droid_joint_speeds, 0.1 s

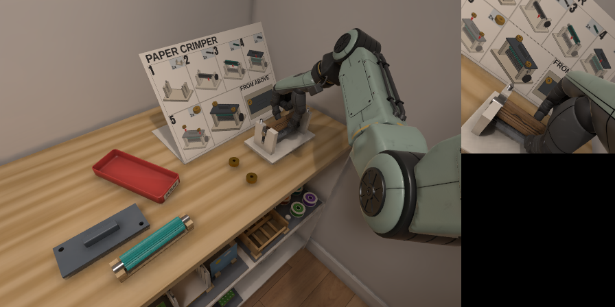R joints 11 24 78 27 -76 -48, 703 -20 85, 0 0 -100, 81 58 0, 14, tips 20 33 149, 20 80 150, 8 53 90, -14 48 79. Torso joints 740. Base. Camera 123 191 513, 72 -7 -69, -8 -100 2

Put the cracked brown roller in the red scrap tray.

[0.00, -0.01, 0.01, 0.00, -0.01, 0.00, 1.00, 0.001, 0.048, -0.015, 0.007, -0.047, -0.016, 0.000, 0.000, 0.000, 0.000, 0.000, -0.010, 0.000, 0.000, 0.000, 0.00]
